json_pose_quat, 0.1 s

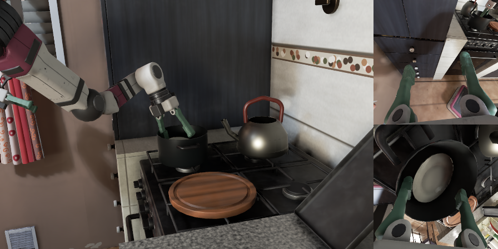R 547 -335 975, 11 -36 -93, -7 -93 36, 95. L 488 309 1025, 55 -72 -43, -61 -70 37, 100. Camera -337 -926 1326, 81 51 -28, 52 -85 -4
{"right": {"position": [0.547, -0.335, 0.975], "rotation": [0.183, 0.981, -0.027, 0.060], "gripper": 0.095}, "left": {"position": [0.488, 0.309, 1.025], "rotation": [0.331, 0.820, -0.206, 0.419], "gripper": 0.100}}

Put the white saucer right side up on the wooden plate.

{"right": {"position": [0.550, -0.335, 0.988], "rotation": [0.256, 0.964, 0.003, 0.068]}}
